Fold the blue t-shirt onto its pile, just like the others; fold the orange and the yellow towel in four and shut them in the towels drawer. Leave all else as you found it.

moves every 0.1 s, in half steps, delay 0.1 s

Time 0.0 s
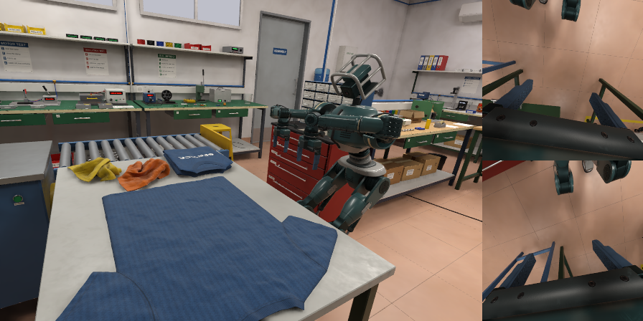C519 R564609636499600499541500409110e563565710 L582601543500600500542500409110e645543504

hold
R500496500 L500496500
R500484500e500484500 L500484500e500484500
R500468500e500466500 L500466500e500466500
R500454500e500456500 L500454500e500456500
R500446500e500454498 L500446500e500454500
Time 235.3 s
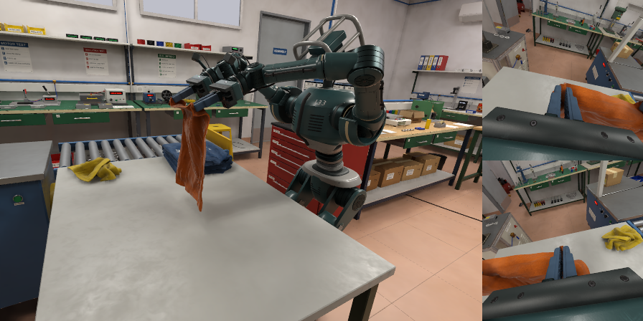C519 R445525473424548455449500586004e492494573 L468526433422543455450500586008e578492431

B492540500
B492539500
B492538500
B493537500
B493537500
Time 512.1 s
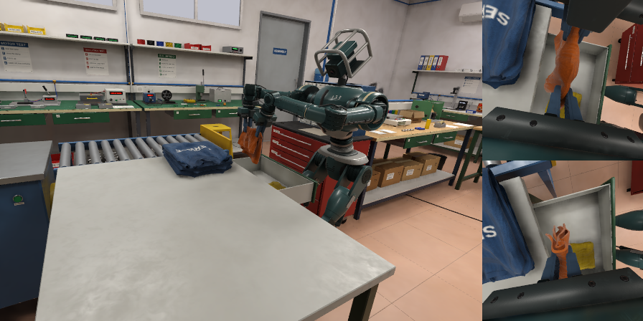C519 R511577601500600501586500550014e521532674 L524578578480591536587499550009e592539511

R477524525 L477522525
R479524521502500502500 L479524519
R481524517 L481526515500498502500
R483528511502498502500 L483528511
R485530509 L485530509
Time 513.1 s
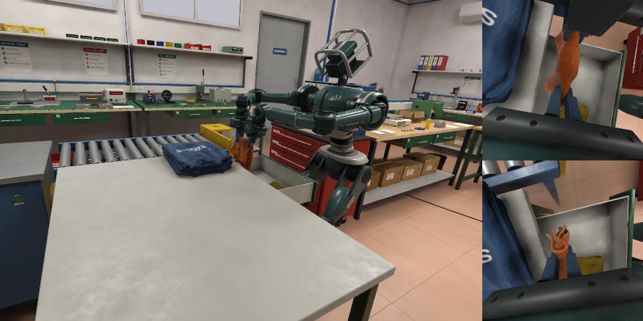C519 R501595609498600503586500551014e522539680 L514596586480591535586500550009e586547522

R488544495 L488544497
R484542493 L484542493
R480540491 L481540489
R483538489 L481538489
R486538491 L486538491
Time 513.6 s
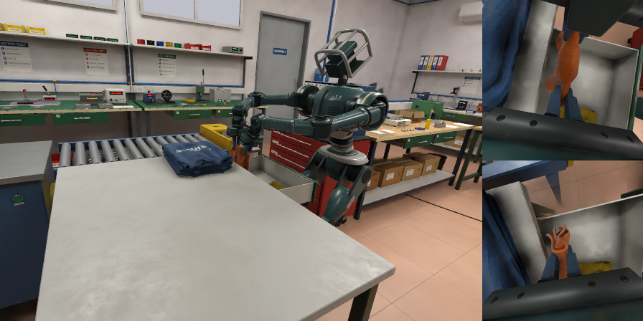C519 R496606607498600503586500551014e522543677 L510607584480591535586500550009e585552526

R500538498e500510496 L498538498
R514536507e502508504 L512536507
R521532513e505508516 L523534513
R527530518e507508520 L527530516500498502500
R531528518498498502500 L529528518498498504500
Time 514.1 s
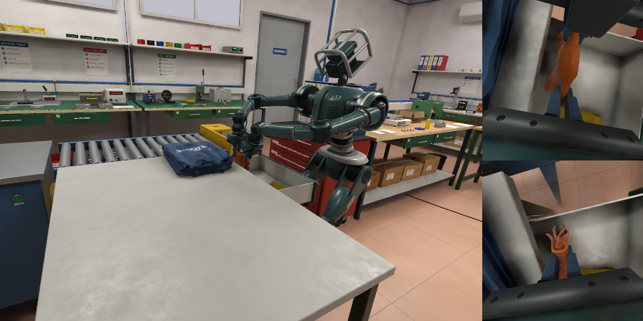C519 R498615608498600503586500550014e522546676 L511616585479591535586500550009e586557527

R531526520496498504500 L531524518498500504500
R533524520496498506500 L533524520498500504500
R533522518498500506500 L533524518498498504500
R531522518498500506500 L533524520496498506500
R531524518496500508500 L531524518496500508500
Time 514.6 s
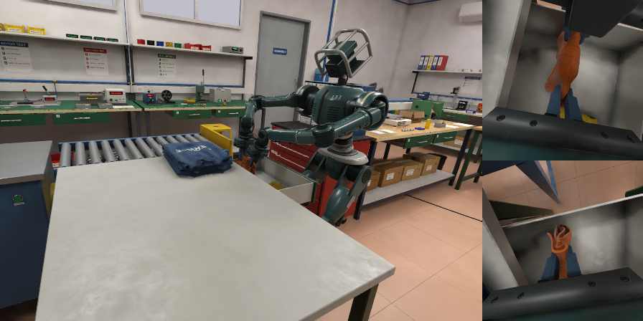C519 R506622613494600501586505551014e525549684 L520623590476591533586504551009e589561524

R531524520494498508500 L531524518496500508500
R531524518494498508500 L531524518496500508500
R531526518493500510500 L531526520495500510500
R531528518495500510500 L529528518494500508500
R529528518496500508500 L527528516494500508500
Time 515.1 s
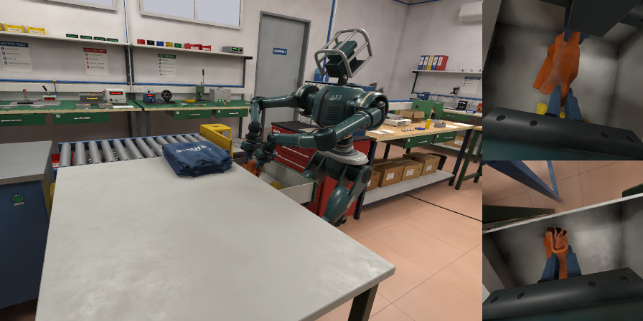C519 R515630618487599496585513550013e528551691 L529631595469590529585513550009e591564522

R525528515496500508500 L527528516496500508500
R519524513496500506500 L523524513498500506500
R516516509496500506500 L514516509498500506500
R508508504498500504500 L508508504
hold
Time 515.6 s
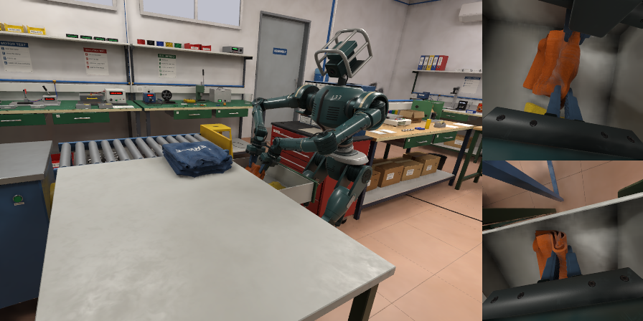C519 R521636622482598493585519549013e531554695 L534637599465590527585519550009e593568523

hold
L498500500
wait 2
R498500500 L498500500
hold
L498502500
hold
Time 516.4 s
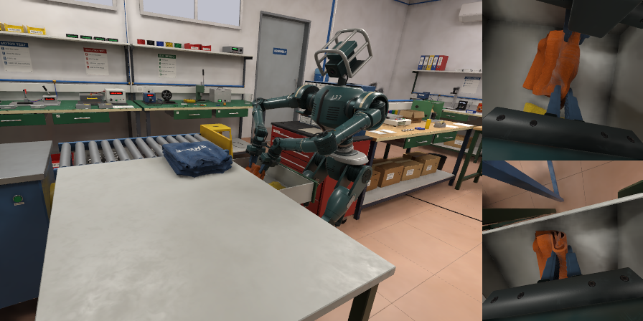C519 R521636622482598493585519550013e531554695 L535637599464590526585519550009e593568523

L500500500
hold
R500502500 L500502500
R502506502 L502506500
R504510502 L506508502
R506510504 L506508504
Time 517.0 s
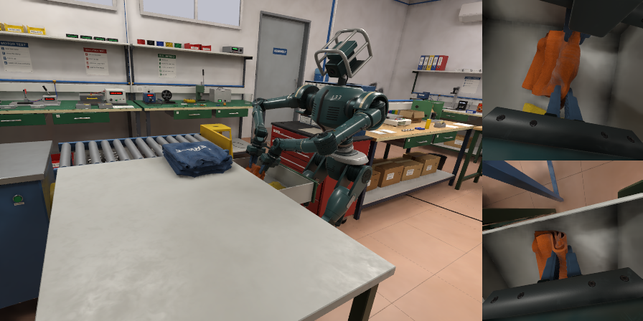C519 R521637622482598493585519550013e531554695 L535638599464590526585519550009e593569523

R506510504498500502500 L506510502498500502500
R506510502 L506510502
R504508502 L506508504
R504508502 L504508502
R504510504e498498498 L504510502
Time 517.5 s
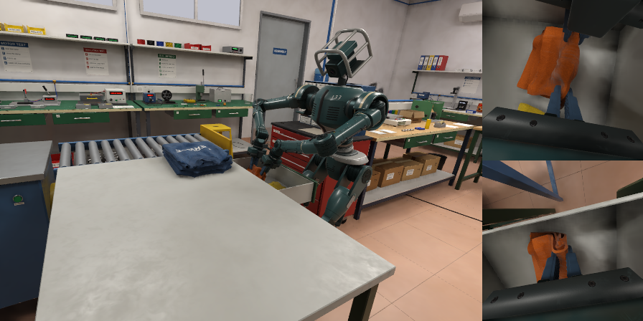C519 R523639623481598493585520549013e532555695 L536640600464590526585520549009e593570524

R506510504500498504500 L506510502
R504508502 L506510502
R506510502498500502500 L506510502498498502500
R504510502 L504510502
R502508504 L504508502
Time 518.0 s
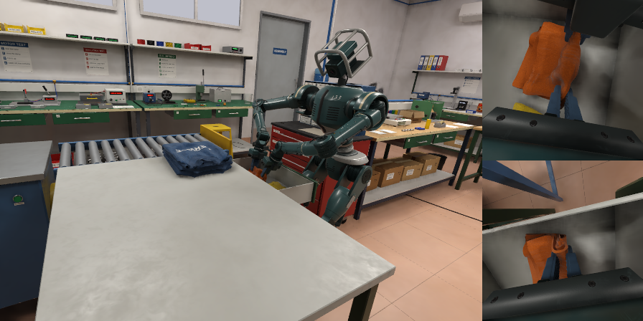C519 R524642624481598492584521550013e532555695 L538643601463590525584520550009e594572525

hold
L500500500
R500500500
hold
R500500500500500502504 L500500500500500502507
hold
R502500500500500500510 L500500500500500500510
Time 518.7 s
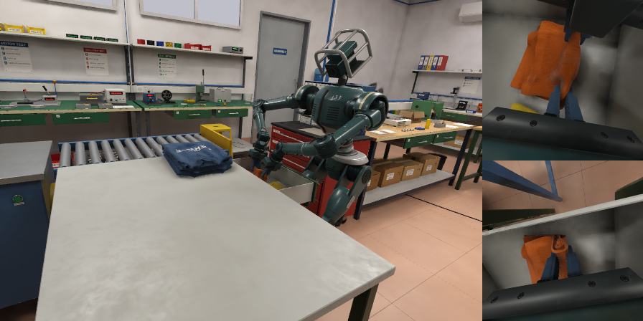C519 R524643624480598493584521550014e532556695 L538644601463589525584521550010e594573525

R502500500500500500508 L500500500500502500509
R502500500500500500512 L500500500500502500513
hold
R500498500500500500525 L500498500500500500523
R500496500
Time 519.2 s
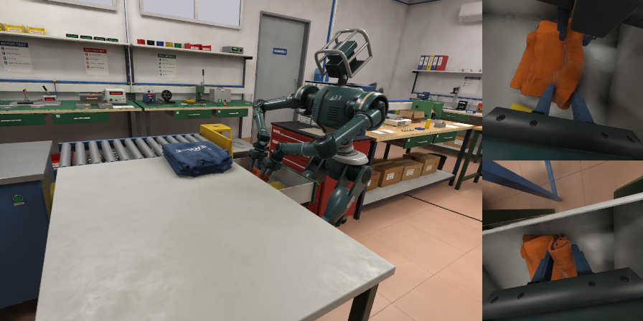C519 R525643624480598493584521550040e532556695 L538644601463589526585521549037e594573525

R498494500500500500516 L500494500500500500516
R500492502 L500492500
R500488502 L502486500
R502478500502500498500 L504478498502500498500
R502466500 L506468498502500496500
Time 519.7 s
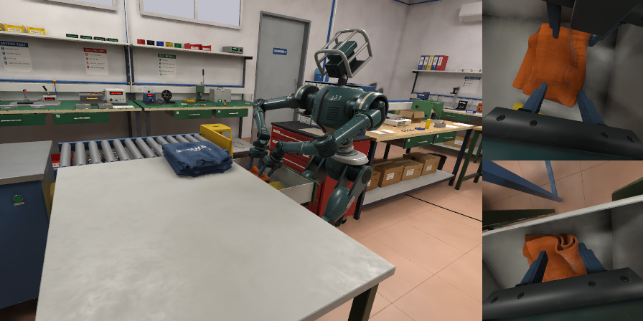C519 R525641624480598493584521550060e532555696 L538642601463589526585521549058e594572524

R502460500502500496500 L506460496502500496500
R502460502 L504458494e493472486
R502462500502500496500 L504462494502500496500
R500464500 L504466494
R498464500 L504466492
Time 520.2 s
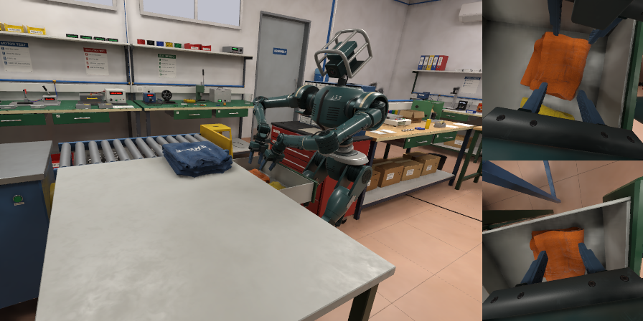C519 R526630625484599495585517550060e533551698 L540631600466590528585517550058e593566520

R498466500502500498500 L504466492500500498500
R500466500502500496500 L504464492502500496500
R500468500 L504468492
R500476502e500484504 L504476494
R500484500 L502484496500500498500
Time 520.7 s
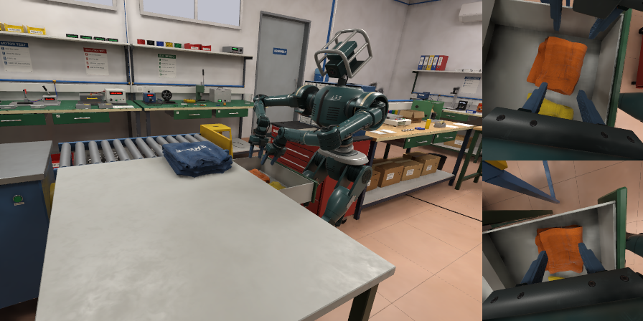C519 R525621625485599496585515550060e533548700 L541622598468590529585515550058e593562517

R500492500500500498500
hold
L500500500
hold
R498496502500498500500 L504496500500500500495
R498486506500494500500 L514486499498498498500
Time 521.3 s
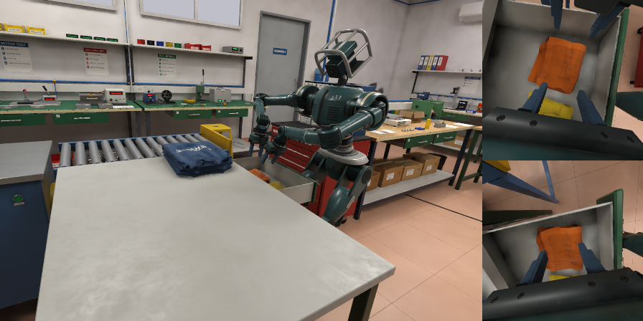C519 R525620625486599496585514550060e533546700 L541621597469590529586514550058e593560516

R495474510500488500500 L526476499496498494484
R495460516498480498500 L538466500493498490500
R493452520498476498496 L546464503493496488482
R493450520498476498500 L552470507493496488500
R491450518498474498497 L554480509493498488487
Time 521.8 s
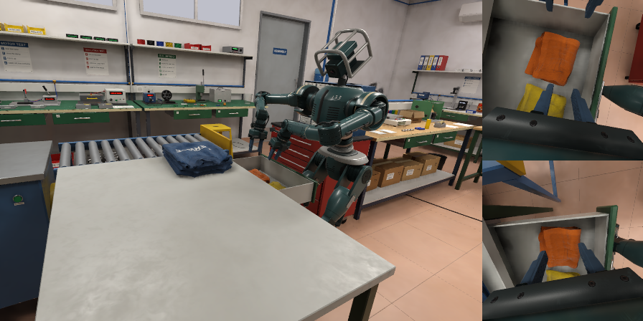C519 R524612628488599493578514561059e537543706 L549614597474593524585510551031e592556515

R489450517498472500500 L555490511493498488500
R489452517500470504500 L561498516493500490493
R491450516502468506500 L569504520494500492500
R491450514504468506500 L571506522494500494497
R491452516504468504500 L567510522494500494500
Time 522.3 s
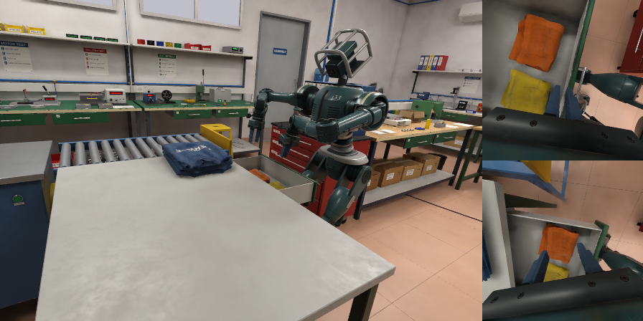C519 R522598633488599489558516580056e543539712 L565611601483597518585505552011e590555518

R491454514504466504500 L555512519494502494495
R491460512504466506500 L537514514494502494500
R491464510502468506500 L522520507496500496500
R493468510502468506500 L510532503
R494472508504468506500 L504546502
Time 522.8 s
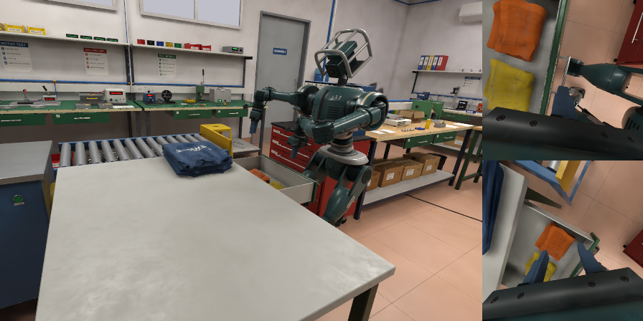C519 R520586636486598488530515594056e546536716 L578615605488598513586504551000e588557523

R496476506504466506500 L502558502
R496478506504470506500 L500562500
R498484504502476506500 L500554500
R498490502502484504500 L500538500
L500518500
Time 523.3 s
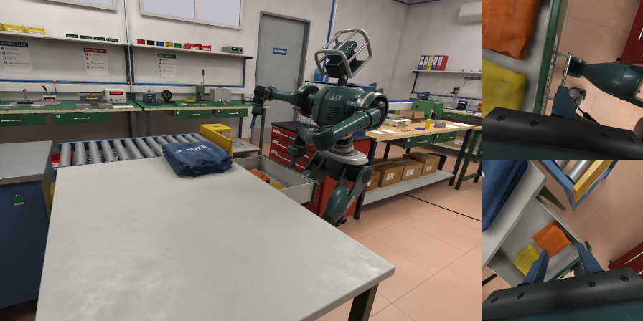C519 R519580638484598487502514599056e548536717 L578629606488598513586504551000e590565524

Le498496502
hold
hold
hold
L492500498
